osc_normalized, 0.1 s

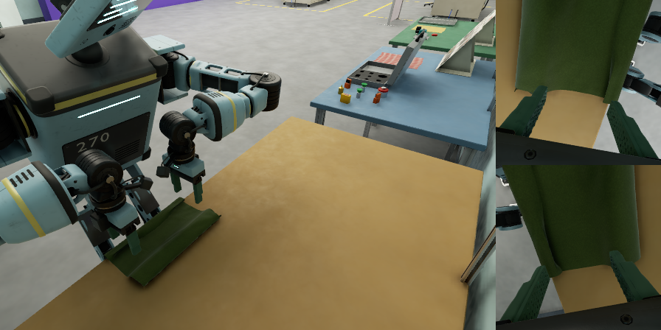R 373 -145 870, 1 0 -100, 100 9 1, 72. L 353 66 872, 0 0 -100, -100 -9 0, 72. Base. Camera 915 -318 1438, -54 61 -58, 76 66 -1

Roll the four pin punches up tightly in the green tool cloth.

[0.135, 0.012, 0.007, 0.005, 0.005, 0.003, -0.35, 0.135, 0.017, 0.007, 0.000, 0.000, 0.000, -0.30, 0.000, 0.000, 0.000]
